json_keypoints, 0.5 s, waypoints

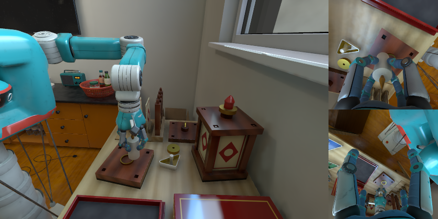R 245 -66 343, 0 0 -100, -9 100 0, 126, tips 0 -73 123, 72 0 123, 0 72 123, -72 0 123. L 463 164 111, 0 0 -100, -12 -99 0, 31, tips 0 20 122, 22 0 122, 0 -24 123, -22 0 122. Base. Camera 685 -179 427, -30 85 -43, 94 34 2
{"right": {"points": [245.7, -66.1, 462.5, 251.9, -138.9, 342.5, 238.4, 6.6, 342.5], "thumb": [0.0, -72.6, 123.2], "index": [72.4, 0.0, 123.3], "middle": [0.0, 72.4, 123.3], "ring": [-72.4, 0.0, 123.3]}, "left": {"points": [462.2, 164.3, 230.8, 459.5, 139.3, 110.7, 465.6, 189.5, 110.8], "thumb": [0.0, 20.0, 122.4], "index": [21.9, 0.0, 122.0], "middle": [0.0, -24.0, 122.6], "ring": [-21.9, 0.0, 122.0]}, "base": [0.0, 0.0, 0.000]}

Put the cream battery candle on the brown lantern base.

{"right": {"points": [245.2, -66.5, 463.5, 251.4, -139.4, 343.5, 238.0, 6.1, 343.4]}, "left": {"points": [431.4, 169.9, 224.8, 428.6, 152.2, 104.8, 432.9, 187.8, 104.8], "thumb": [0.0, 1.8, 112.6], "index": [-3.7, 0.0, 107.3], "middle": [0.0, 4.5, 106.9], "ring": [3.8, 0.0, 107.3]}}
